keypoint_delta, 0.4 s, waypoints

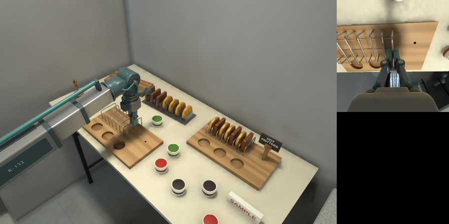R -155 760 826, 0 100 0, 72 0 -69, 3. Base. Camera 1636, 0 65 76, 100 0 0

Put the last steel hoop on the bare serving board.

R500517499503499497497499504 B500500500
